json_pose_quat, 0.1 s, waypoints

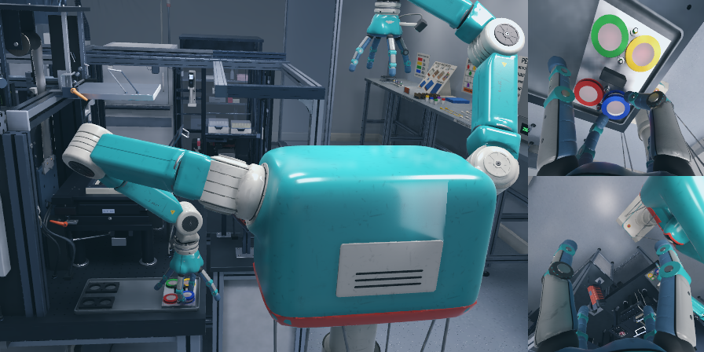R 330 -131 617, 0 0 -100, 0 100 0, 126, tips 0 -73 123, 72 0 123, 0 72 123, -72 0 123. L 284 349 31, -1 0 -100, 92 -40 0, 34, tips 0 24 123, 85 0 118, 0 -24 123, -83 0 118. Base. Camera -838 365 740, 93 -17 -32, -17 -99 4
{"right": {"position": [0.330, -0.131, 0.617], "rotation": [0.001, -0.001, -1.000, 0.000], "gripper": 0.126, "thumb": [0.000, -0.073, 0.123], "index": [0.072, 0.000, 0.123], "middle": [0.000, 0.072, 0.123], "ring": [-0.072, 0.000, 0.123]}, "left": {"position": [0.284, 0.349, 0.031], "rotation": [0.000, -0.836, -0.548, 0.004], "gripper": 0.034, "thumb": [0.000, 0.024, 0.123], "index": [0.085, 0.000, 0.118], "middle": [0.000, -0.024, 0.123], "ring": [-0.083, 0.000, 0.118]}, "base": [0.000, 0.000, 0.000]}

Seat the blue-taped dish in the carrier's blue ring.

{"left": {"position": [0.284, 0.349, 0.025], "rotation": [0.000, -0.836, -0.548, 0.003], "gripper": 0.020, "thumb": [0.000, 0.020, 0.122], "index": [0.088, 0.000, 0.115], "middle": [0.000, -0.019, 0.121], "ring": [-0.083, 0.000, 0.119]}, "base": [0.001, 0.000, 0.000]}
